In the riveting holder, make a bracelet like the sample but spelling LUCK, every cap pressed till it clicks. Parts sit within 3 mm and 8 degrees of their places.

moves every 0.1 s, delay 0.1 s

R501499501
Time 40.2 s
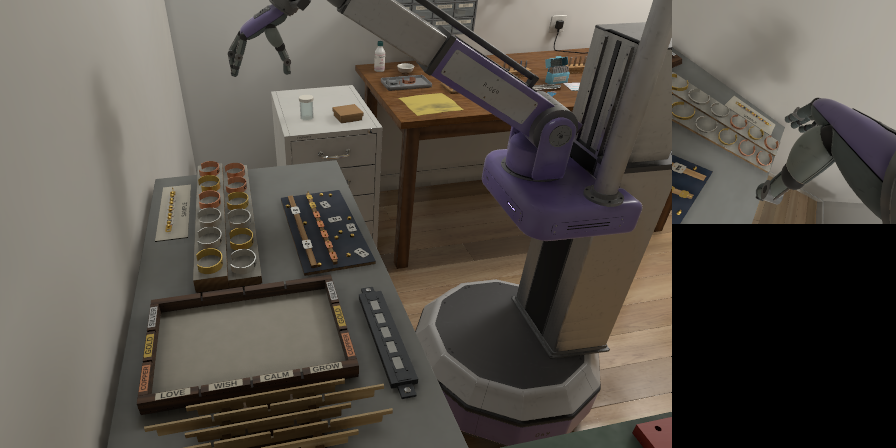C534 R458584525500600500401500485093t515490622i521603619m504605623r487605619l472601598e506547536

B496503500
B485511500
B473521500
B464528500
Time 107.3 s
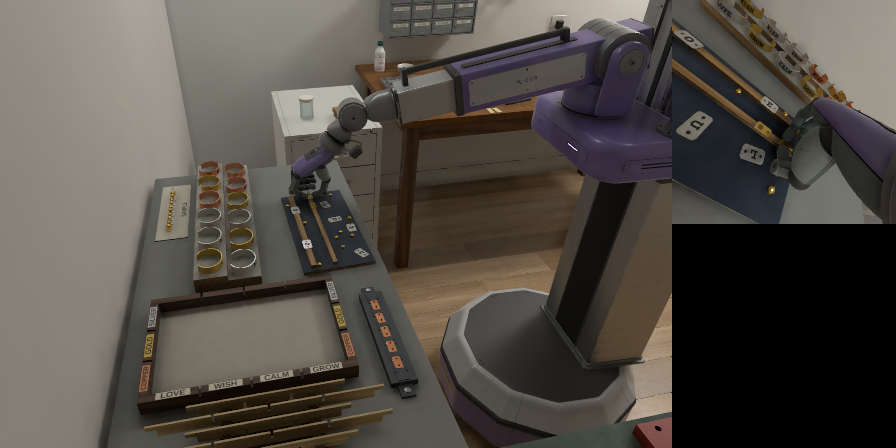C534 R483660513500600500403500474000t517535604i519558604m506537587r492531578l482532570e533604526

Rt500501499i500499499m500499499r500500498l501500499
Ri500499499m500498497r500499497l501500498
Rm500498496r500499496l501500497
R500498501t500502499i500497499m500498496r500499496l501500497
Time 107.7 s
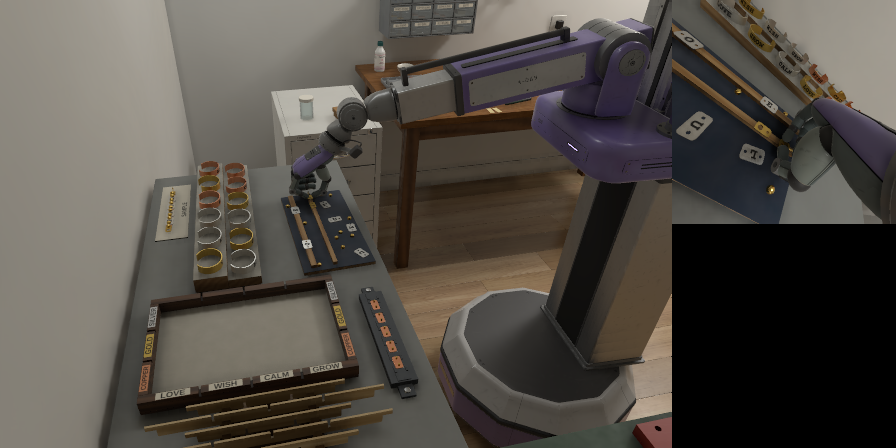C534 R483660513500600500403500474000t517536604i519557603m506536586r492531577l482532569e533604526

R500497501
R501495501m500500497r500500497l501500498
R501493501
R501490500
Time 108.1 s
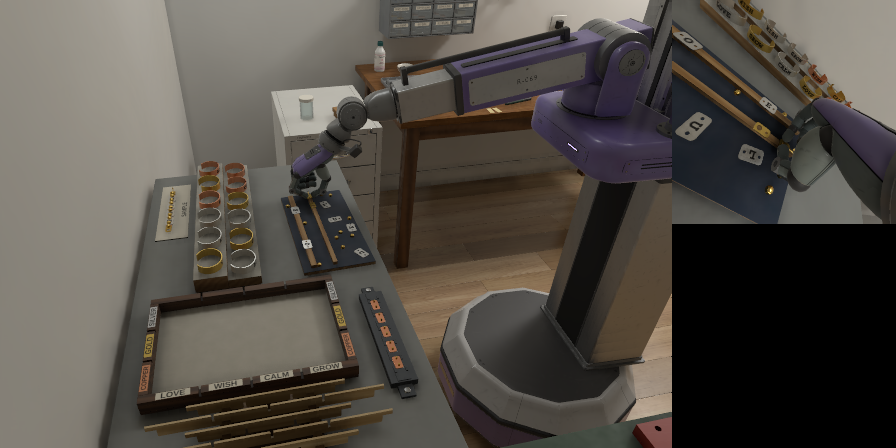C534 R483659513500600500403500474000t518536604i519557604m507534582r492530574l483532566e533603526

R501490500
hold
hold
hold
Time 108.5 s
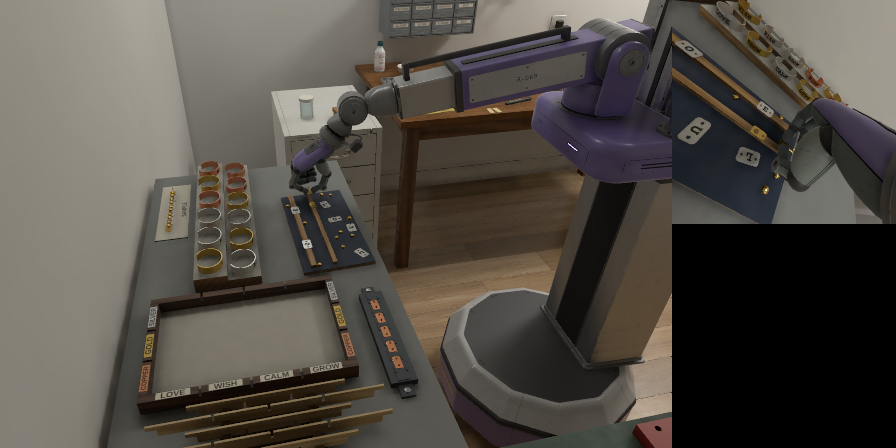C534 R483656513500600500403500474000t518537604i519557604m507534580r492530573l483532565e533601526

R502495496500501500500
R504491490
R509489477
R514491466
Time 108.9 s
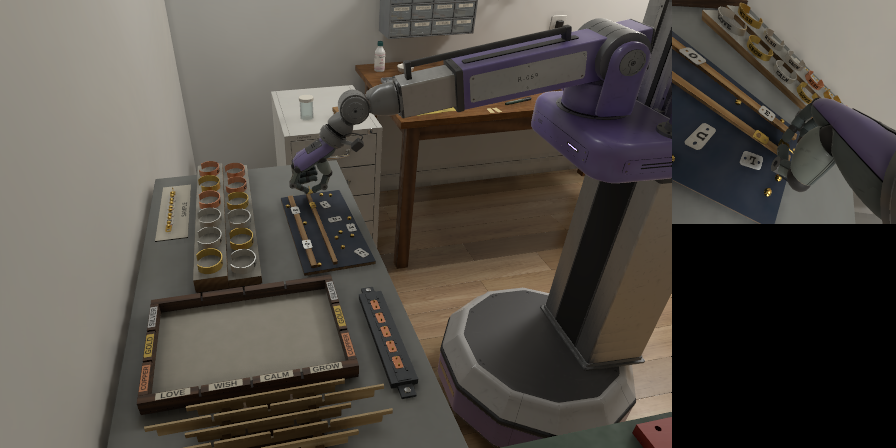C534 R484654510500600500403500475000t518537604i519557604m507534580r492530573l483532565e534600524

R518494454
R521496447
R522498444
R522499443
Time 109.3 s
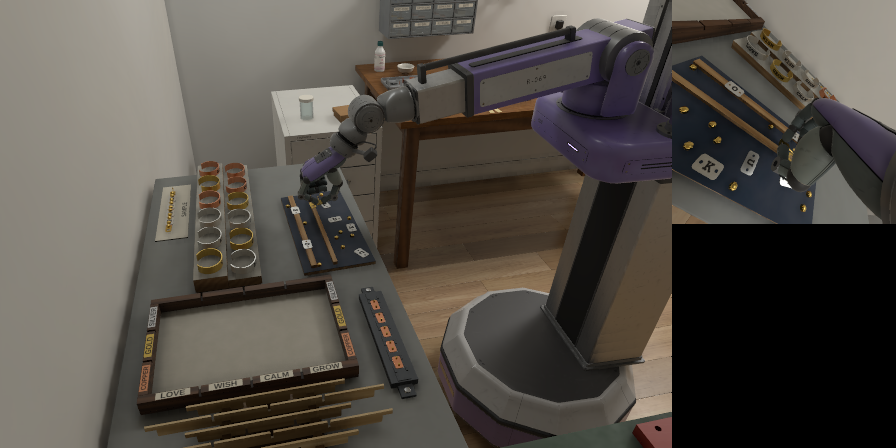C534 R491652492500600500403500475000t518537604i519557604m507534580r492530573l483532565e540598511

R522500444
R522499443
R522499443
R522499444
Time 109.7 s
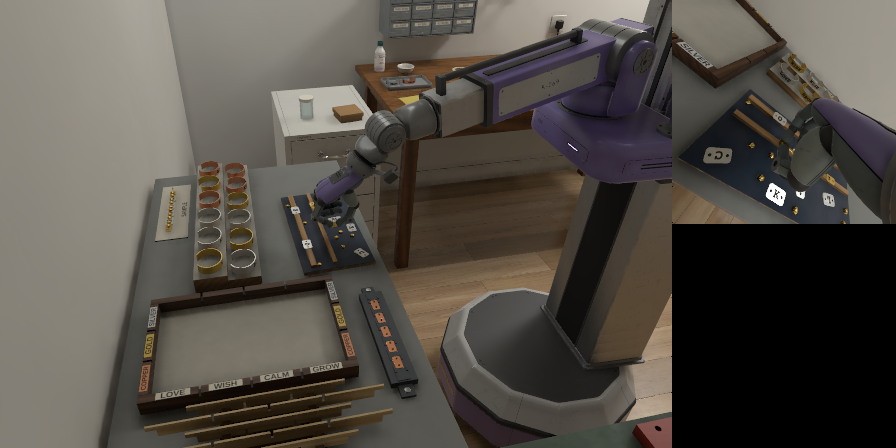C534 R499652469500600500403500475000t518537604i519557604m507534580r492530573l483532565e547598492

R522499444
R521499444499501500500
R521499443
R522500444
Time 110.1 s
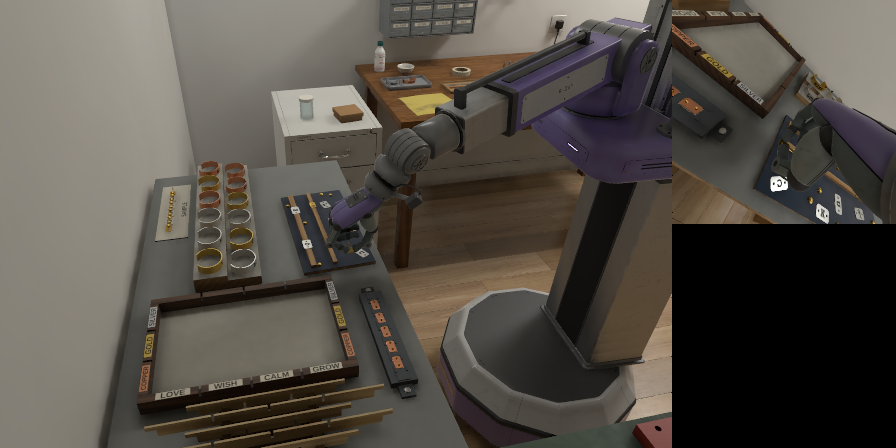C534 R507652446500600500403500476000t518537604i519557604m507534580r492530573l483532565e553598473

R520503449
R518507454
R514510465
R510510476
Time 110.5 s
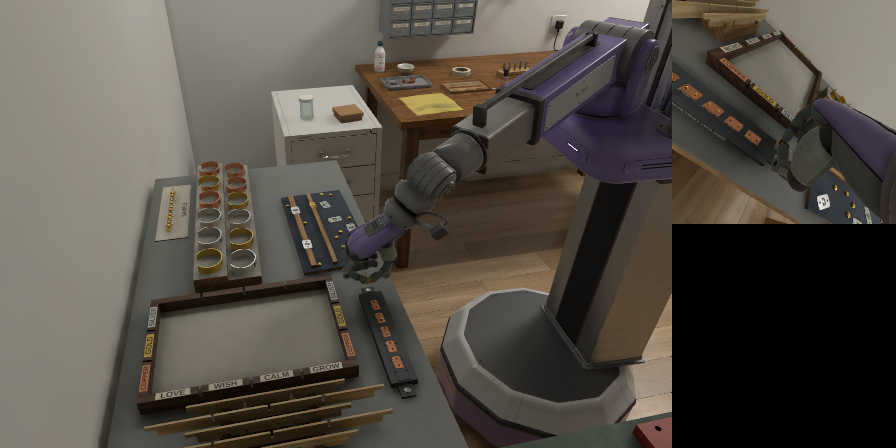C534 R514654426500600500403500476000t518537604i519557604m507534580r492530573l483532565e558599455

R505508489500500500500
R502505496
R501502500
hold
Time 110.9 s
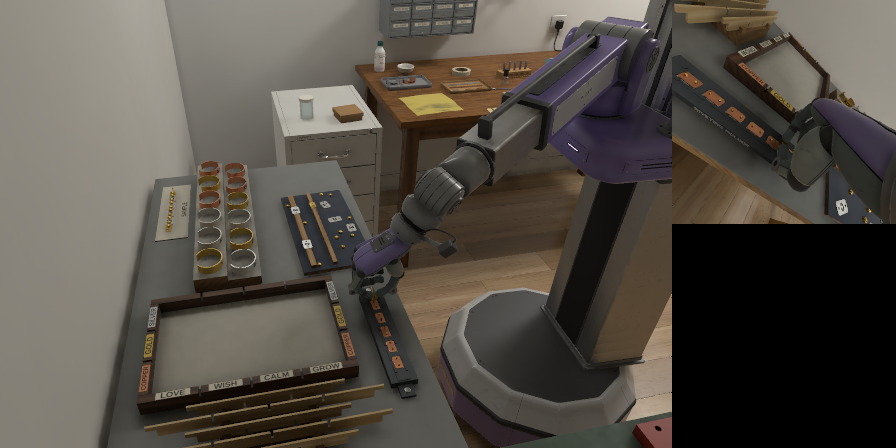C534 R516657422500600500403500477000t518537604i519557604m507534580r492530573l483532565e560602449

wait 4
R500499502
hold
hold
hold
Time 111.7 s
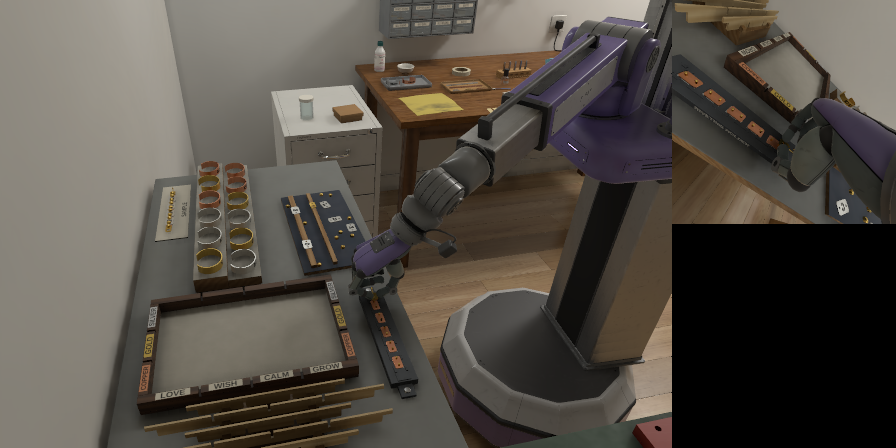C534 R516658422500600500403500476000t518537604i519557604m507534580r492530573l483532565e560602449

R500500501
R500502501500501500500
R500503501
R501503501
R501502501
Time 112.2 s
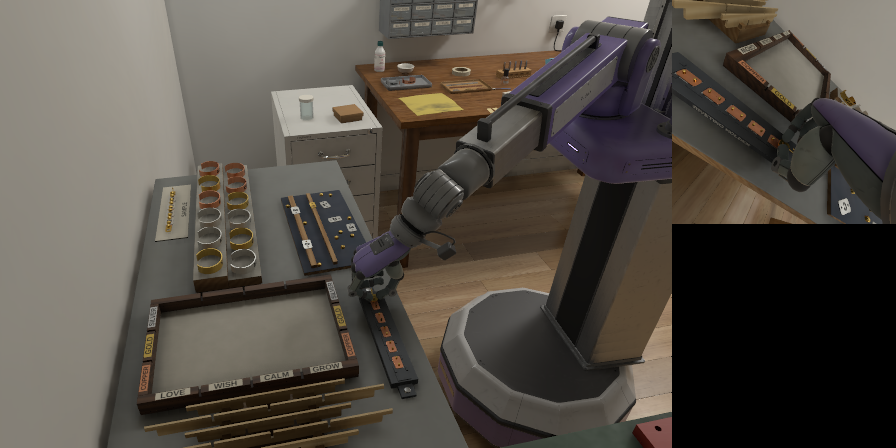C534 R516659422500600500403500477000t518537604i519557604m507534580r492530573l483532565e560603449

R501502501
hold
R500500501
hold
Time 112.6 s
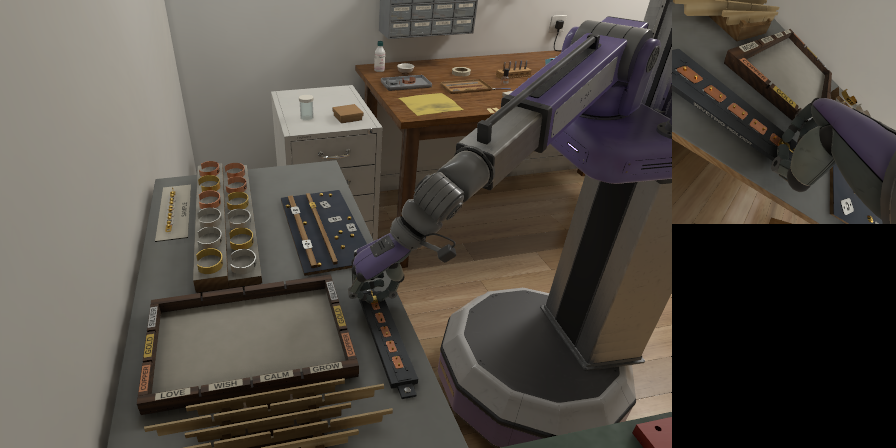C534 R516660422500600500403500477000t518537604i519557604m507534580r492530573l483532565e560604449

hold
Rt499500500i501498499
Rt499500500i500501500r500500499
Rt500499500r500500499
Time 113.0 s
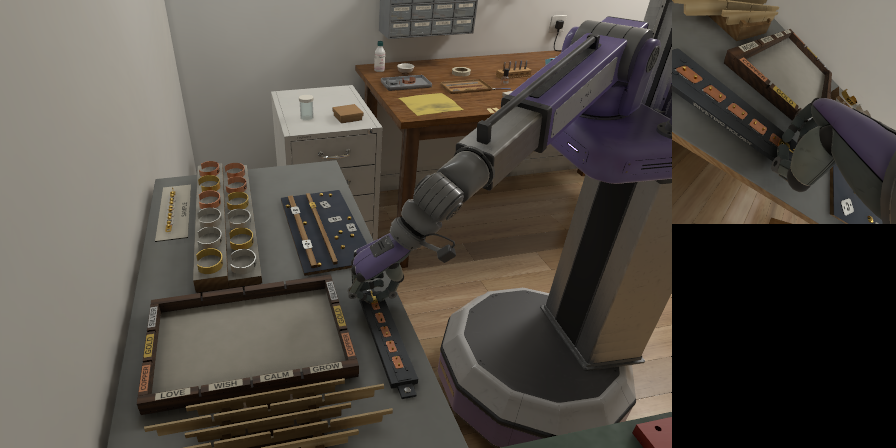C534 R516660422500600500403500477000t517536604i519557604m507534580r492530573l483532565e560604449

Rr499500500
Rt500498500i499502500r500500501
Rt500495500i499505501m500501503r500500503l500500502
Rt500494500i499507501r500501503
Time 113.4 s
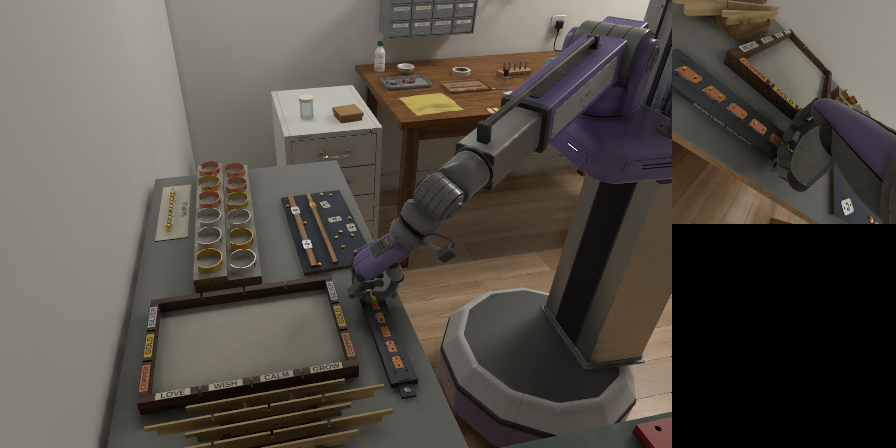C534 R516660422500600500403500477000t517535604i519559604m507535580r492530574l483532565e560604449

Rt500496500m500501503r499501503l499500502
Rm500501503l500501504
Rl500501504
R500498501m500501502r500500501l500501502
R500497501m500500502l500500502
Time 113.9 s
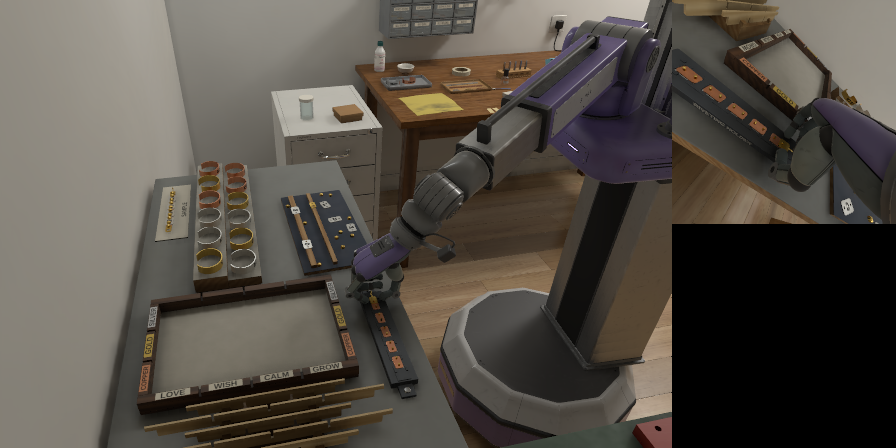C534 R516660422500600500403500477006t517530604i518565605m507536585r491531578l482532569e560604449

R502494502
R503491504
R504492505
R502495504
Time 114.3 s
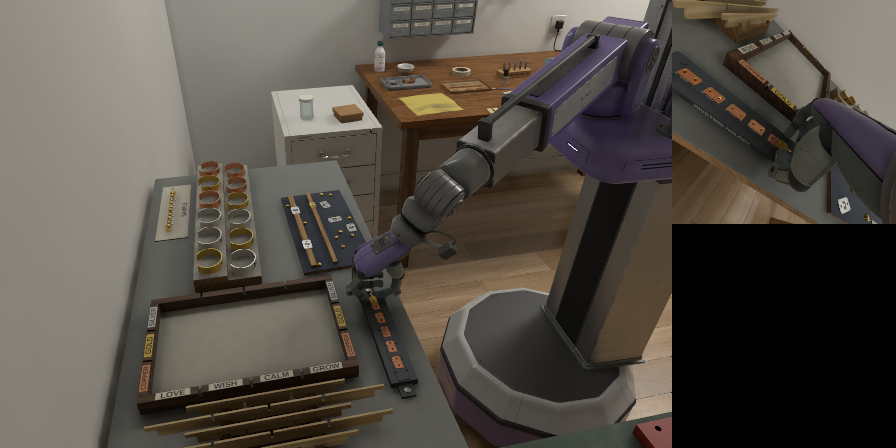C534 R517658422500600500403500477006t517530604i518565605m507536587r491531579l482532570e561603450

hold
hold
hold
R499494505t500499500i500501500
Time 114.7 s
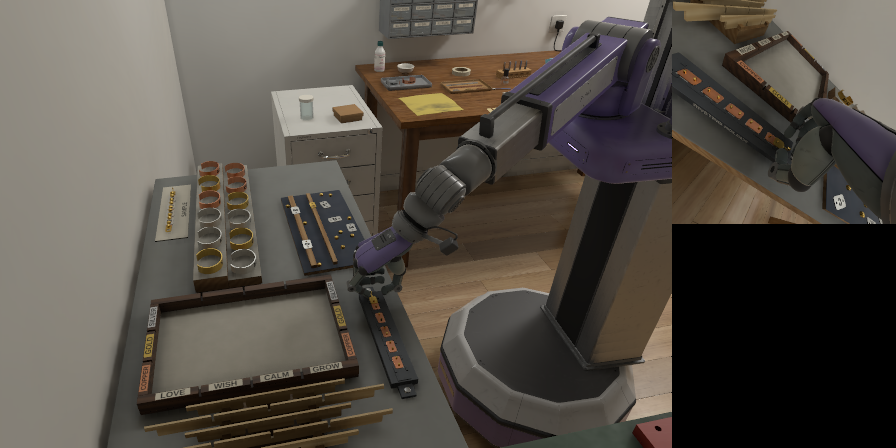C534 R517657423500600500403500477006t517530604i518565605m507536587r491531579l482532570e561602450

R497489511
R492487524
R487488535
R484492545500499500500
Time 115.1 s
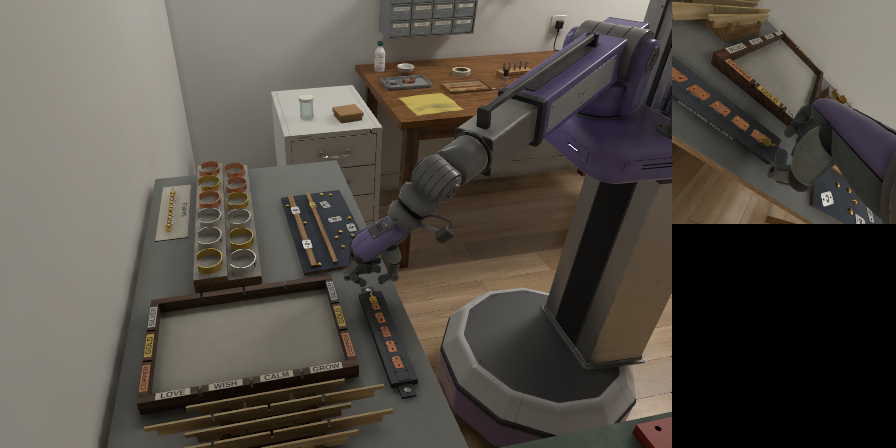C534 R515654429500600500403500477007t517529604i518566605m507536587r491531579l482532570e560599454

R482495550
R481498552
R480499553
R480499553
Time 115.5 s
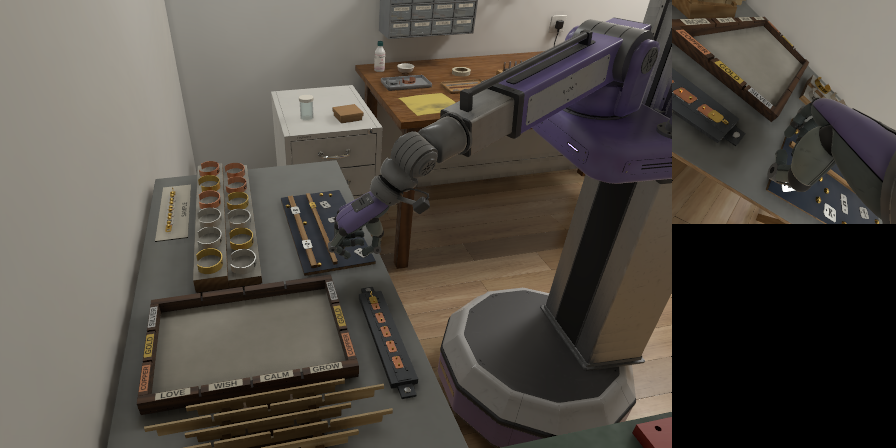C534 R508652448500600500403500476007t517529604i518566605m507536587r491531579l482532570e555598470

R481499553
R481499553
R481499552500499500500
R481499552
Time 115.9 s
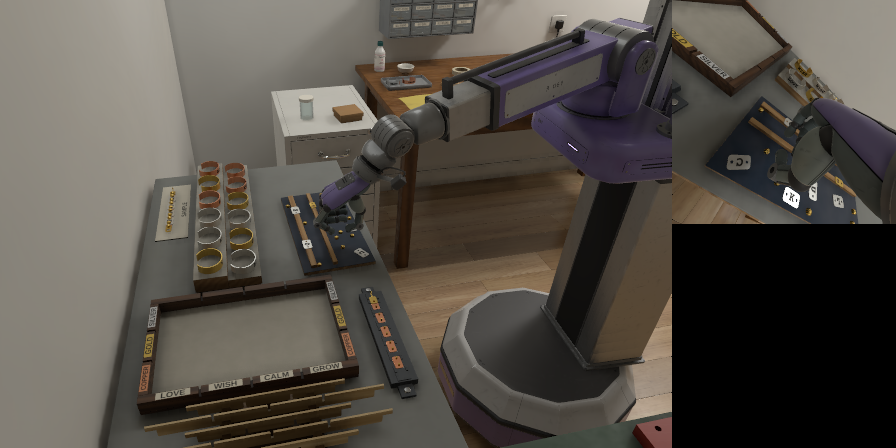C534 R500652468500600500403500476007t517529604i518566605m507536587r491531579l482532570e549598487

R481499553
R481499552
R481500552
R481502550
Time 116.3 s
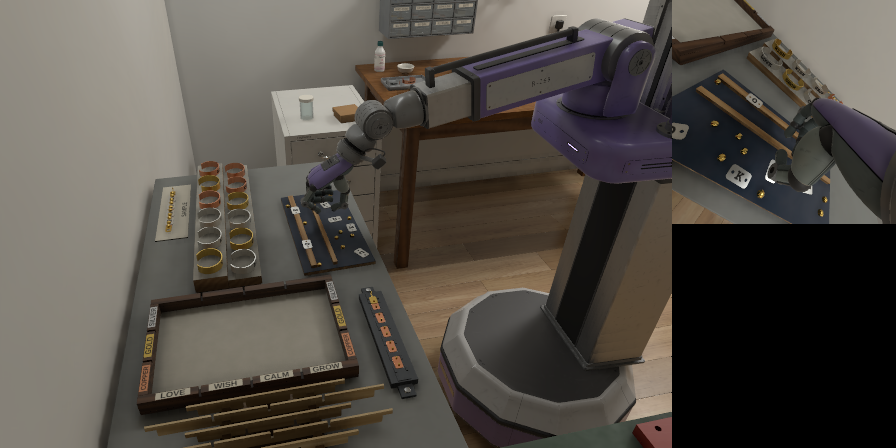C534 R492652488501600500403501475007t517529604i518566605m507536587r491531579l482532570e543597504

R482506547500500501500
R487508537
R491509526
R496507513
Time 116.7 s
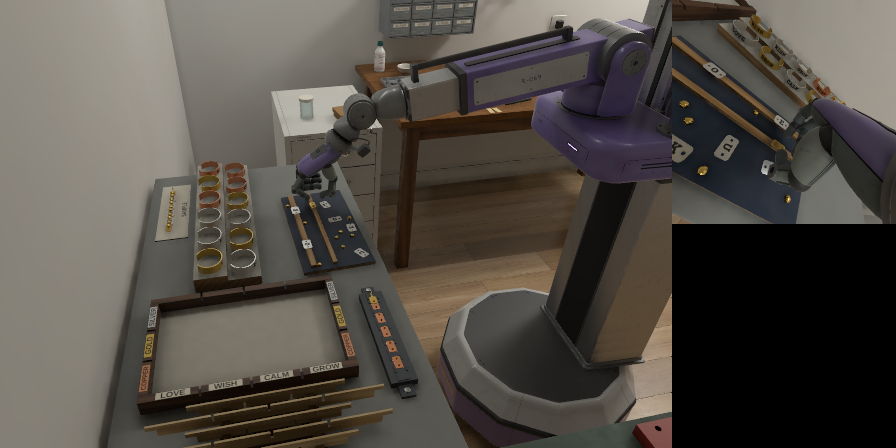C534 R486655505500600499403500475007t517529604i518566605m507536587r491531579l482532570e537600519

R499506505501499500500
R500503502
hold
hold
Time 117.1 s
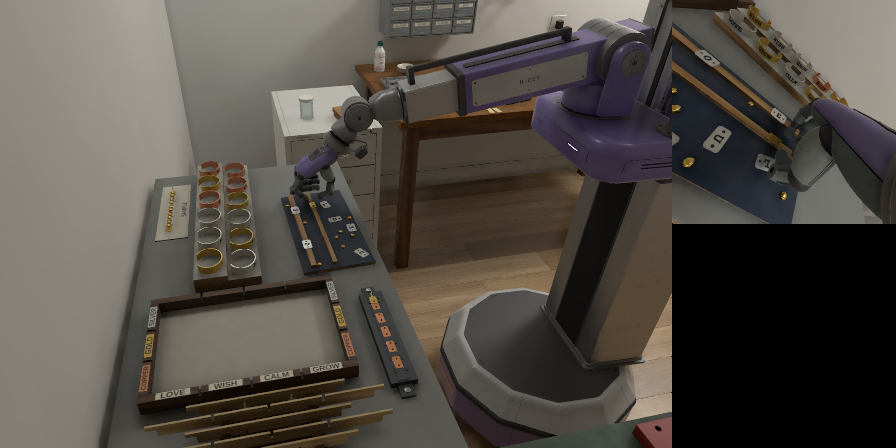C534 R485657507500600500403500474007t517529604i518566605m507536587r491531579l482532570e536602521

hold
hold
hold
R501499500
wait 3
R500503498500501500500
R498506496
R498507497
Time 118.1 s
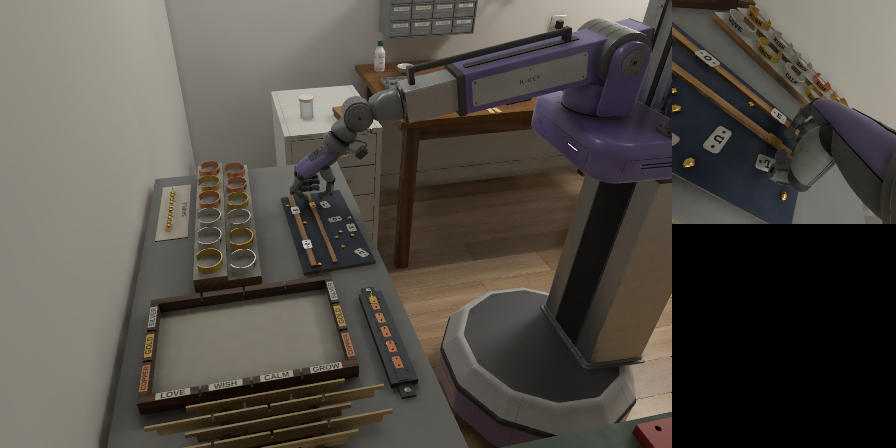C534 R485657507500600500403500474007t517529604i518566605m507536587r491531579l482532570e536602521

R499504499
hold
R501500500
hold
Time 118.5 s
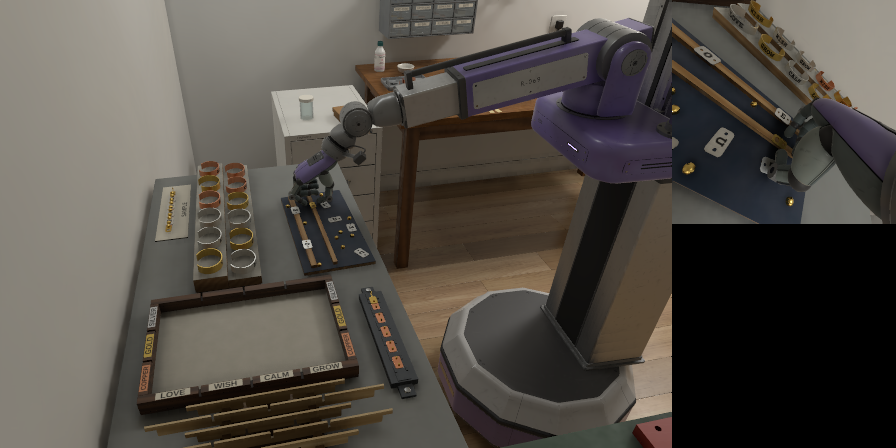C534 R485660506500600500403500475007t517529604i518566605m507536587r491531579l482532570e535604520

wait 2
Rt500503500i500497499
Rt500505500i500495499
hold
Ri501496499
Ri501496499
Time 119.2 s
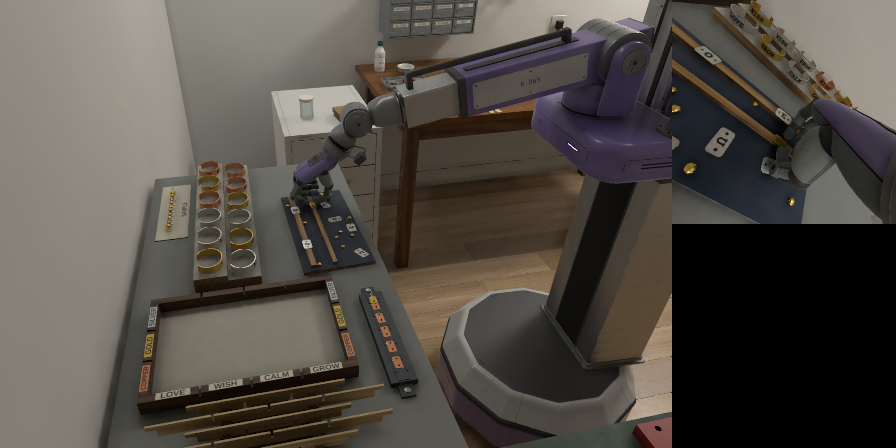C534 R485660506500600500403500475000t517533604i518562604m507536587r491531579l482532570e535604520

Rt500501500i501496499
Rt500502500i500496499
Rt500503500i500496499
Rt500504500i500496499
Rt500500499i500499500
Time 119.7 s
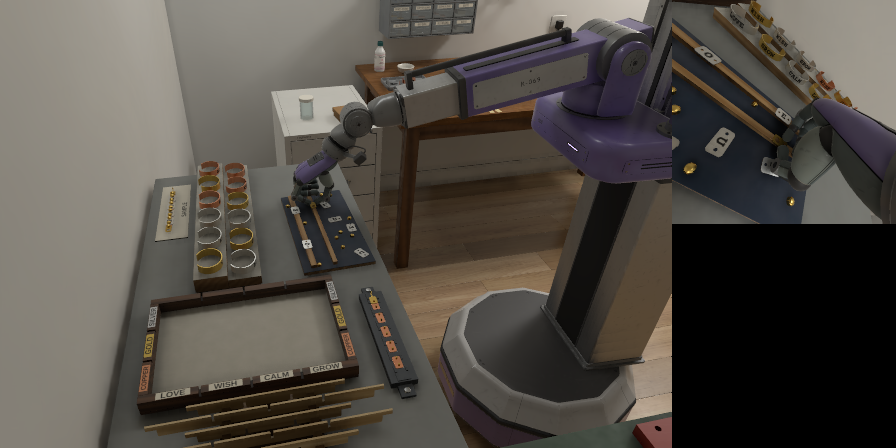C534 R485660506500600500403500475000t517536604i519557603m507536587r491531579l482532570e535604520

Rt500501499m500499498r500499497l501500498
Ri500498499m500499496r500499496l501500497
Rt500502499m500498496r500499496
R500499501m500499496r500499496l501500497
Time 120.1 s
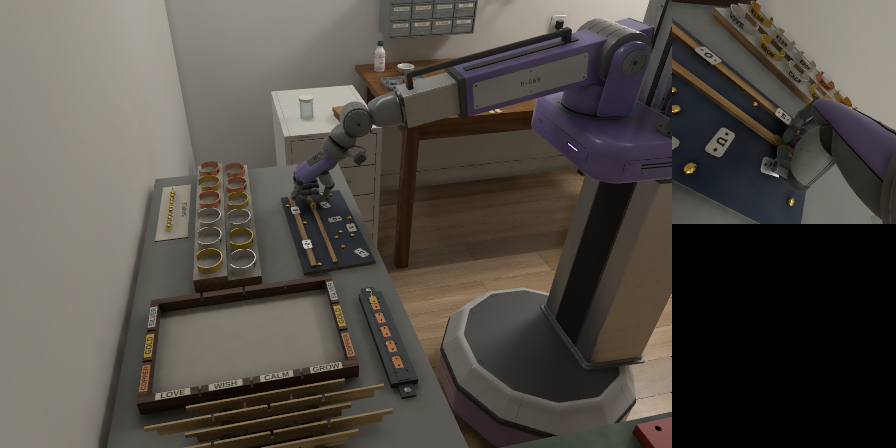C534 R485660506500600500403500475000t517536604i519557604m507535584r491531576l482532568e535604520

R500497501
R500495501m500500498r500499496
R501492501
R501490500
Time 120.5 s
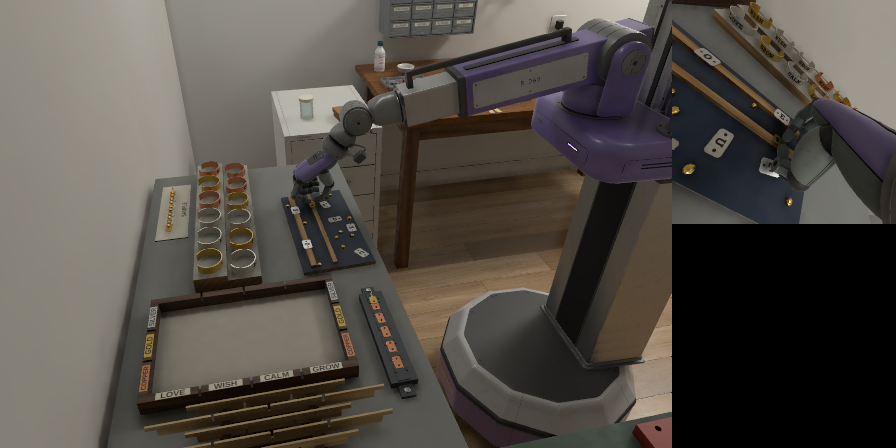C534 R484659506500600500403500475000t518536604i519557604m507534581r491530573l483532565e535603520

R501491500
hold
R501498501
hold
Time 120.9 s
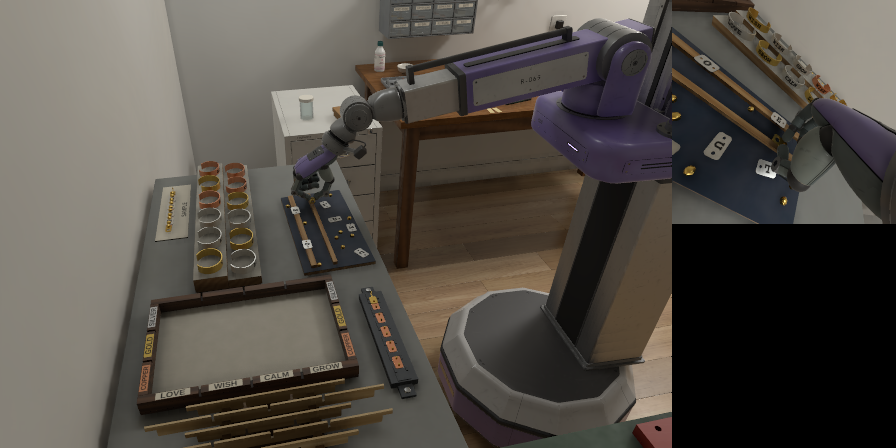C534 R485656506500600500403500475000t518536604i519557604m507535581r491530573l483531565e535601520

hold
R502495496i501497498m500499499r500500498
R504491489
R508489477
R512490466500499500500
R516493454
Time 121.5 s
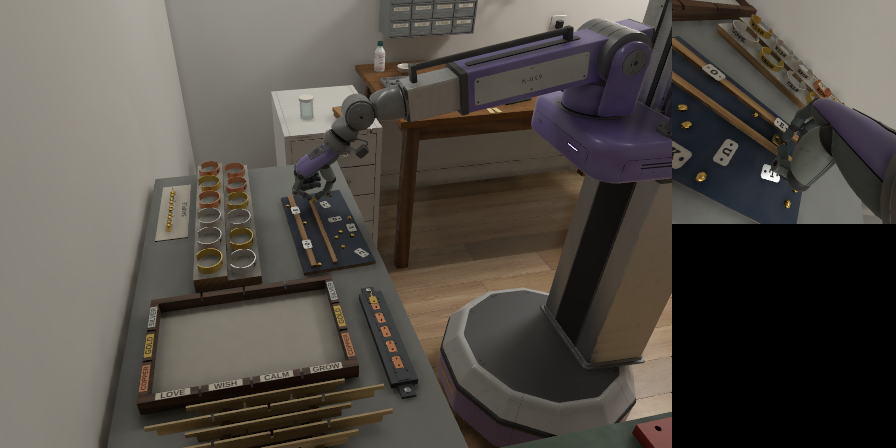C534 R486654501500600501403500475000t518536604i519557604m507534580r492530572l483531565e536599516

R518497449
R519499446
R519499446499499500500
R518499446
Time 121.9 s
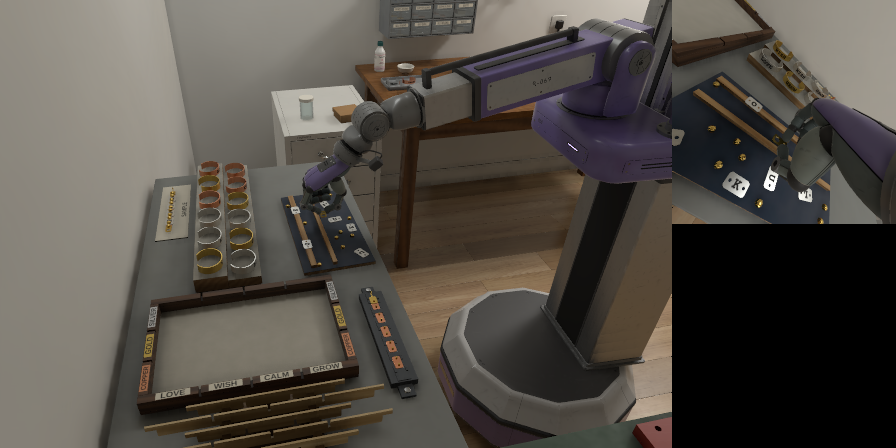C534 R492652482500600501403500474000t518536604i519557604m507534580r492530572l483531564e542598500

R518499446
R519499445
R519499446
R519499446499499500500
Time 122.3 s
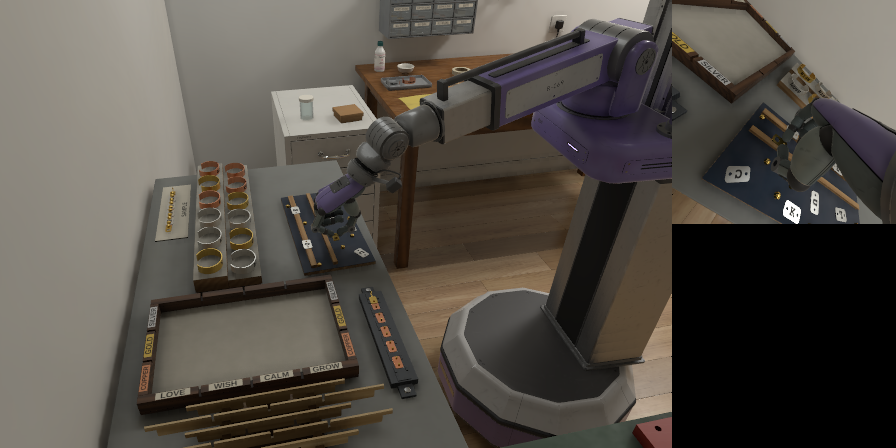C534 R499652460500600501404500474000t518536604i519557604m507534580r492530572l483531564e547598483

R518499447
R518499447
R519499446500499500500
R519499446
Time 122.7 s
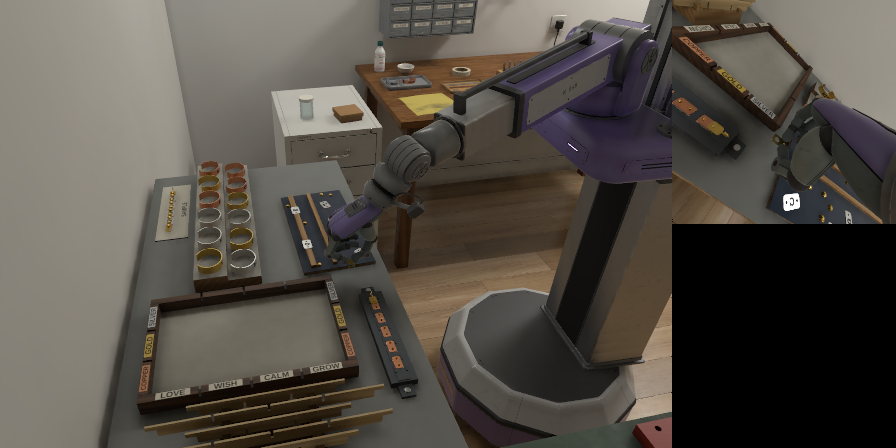C534 R506652439500600500404500473000t518536604i519557604m507534580r492530572l483531564e552598465

R519499446
R518499446499499500500
R519498446
R519499446
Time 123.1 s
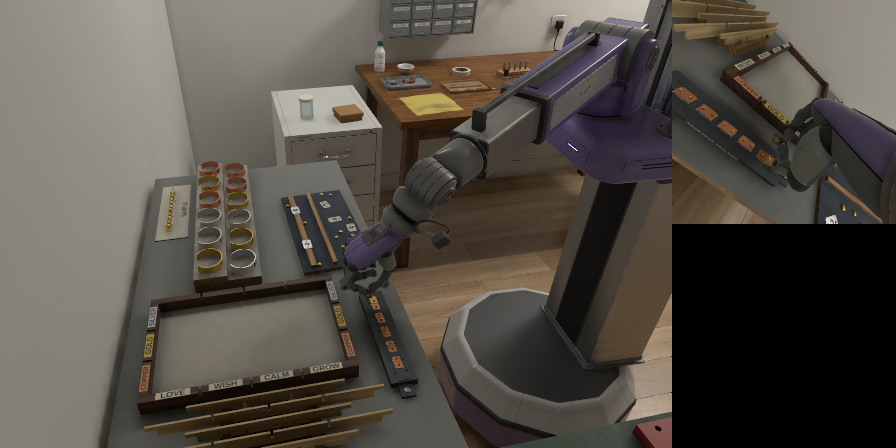C534 R513652417500600501404500472000t518536604i519557604m507534580r492530572l483531564e557598446

R518500446
R517503449
R516506454499499500500
R513509465
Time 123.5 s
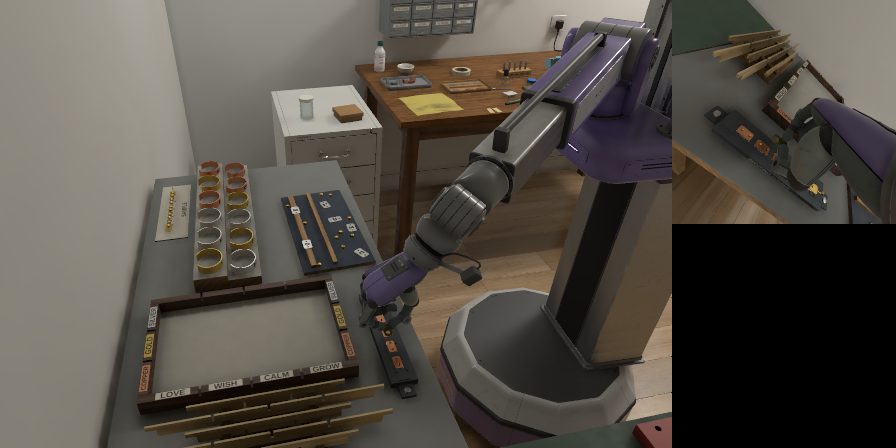C534 R520653396500600501404500472000t518536604i519557604m507534580r492530572l483531564e562599427

R509510477
R504508489
R502505496
R501502499
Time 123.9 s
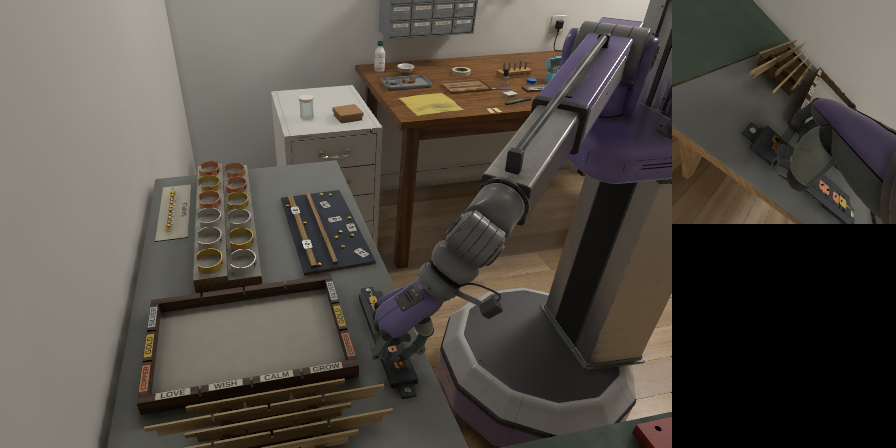C534 R524657385500600500404500471000t518536604i519557604m507534580r492530572l483531564e564602417

hold
hold
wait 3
R500499502
hold
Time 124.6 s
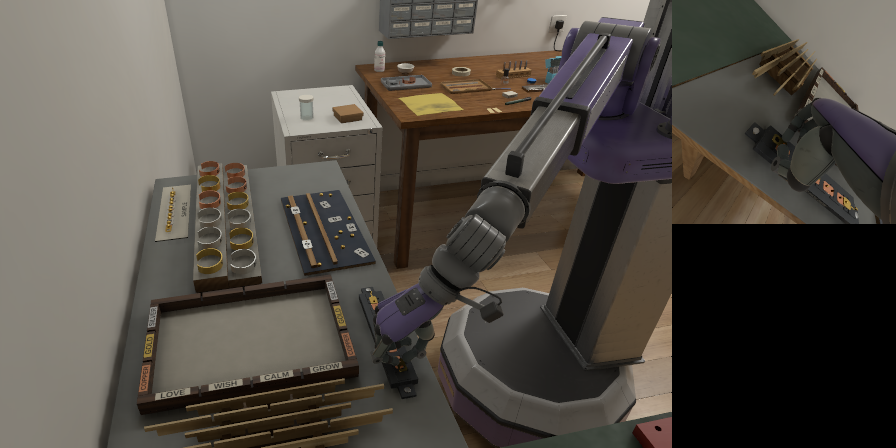C534 R524658384500600500404500471000t518536604i519557604m507534580r492530572l483531564e564603417

hold
hold
R500500501500499500500
R500502501500498500500
R500503501
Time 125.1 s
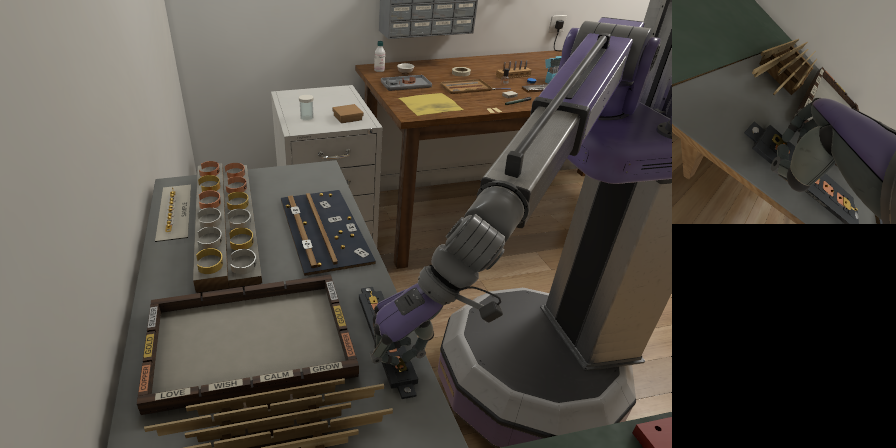C534 R524658385500600500405500470000t518536604i519557604m507534580r492530572l483531564e564603417

R501502501
R501502501
R501502501
hold
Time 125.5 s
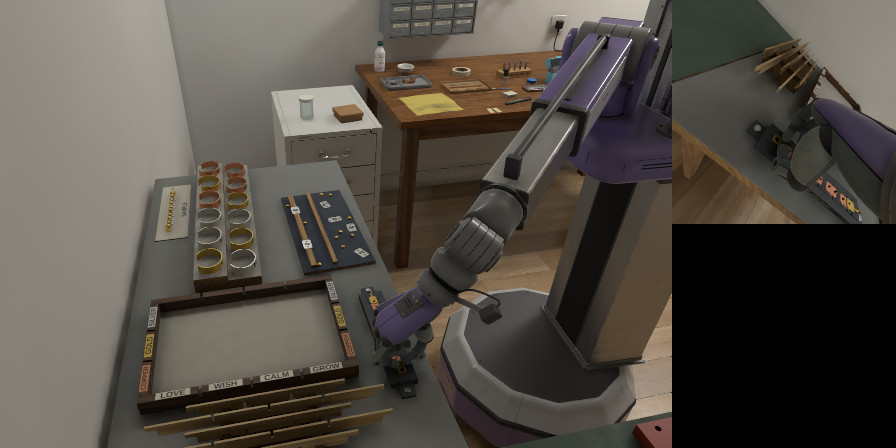C534 R524659385500600500405500469000t518536604i519557604m507534580r492530572l483531564e564604417

hold
hold
Rt500501500i500498499r500500499
Rt499500500i501500500r500500501l500500501
Rt500499500i500501500r499500500l499500500
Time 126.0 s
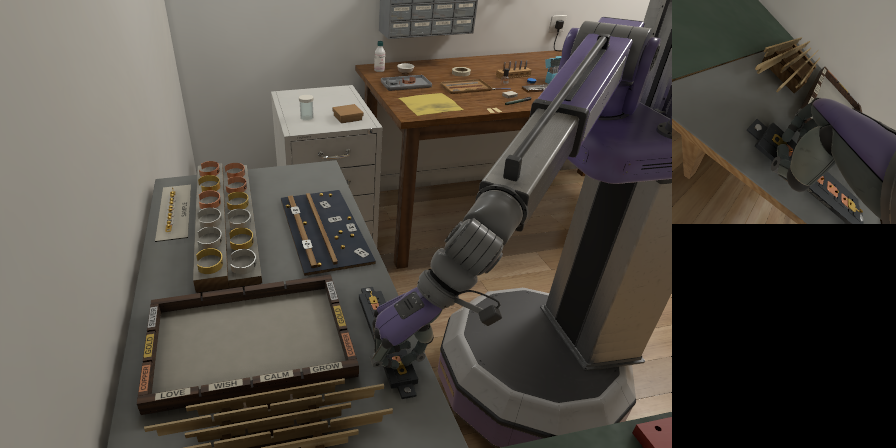C534 R524660385500600500405500469000t518536604i519557604m507534580r492530572l483531565e564605417

Rr500500499l501500500
Rt500498500i499502500r500500499l501500500
R500499501t500496500i499505501m500501503r500501502l500500502
Rt500494500i499507501m500502505r500501503
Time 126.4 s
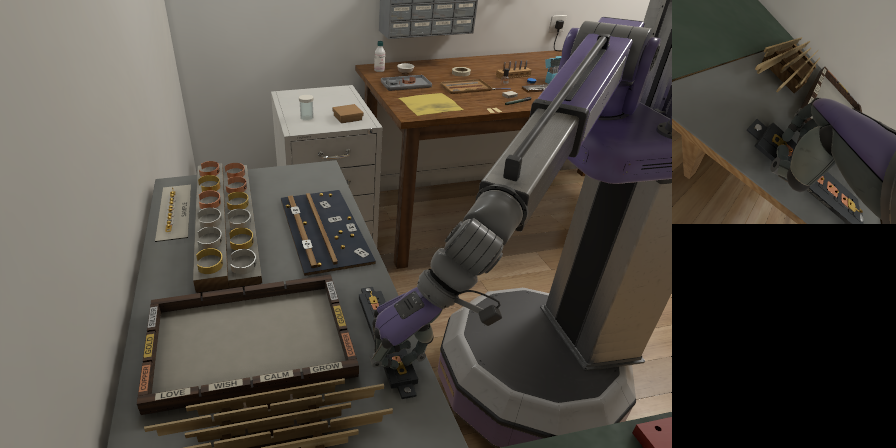C534 R524660385500600500405500469000t518535604i519558604m507534580r492530573l483531564e564605417

Rt500496500i499506501m500501503r500501503
Rm499501503r500501503l500501502
Rm499501503l500501504
R501498501
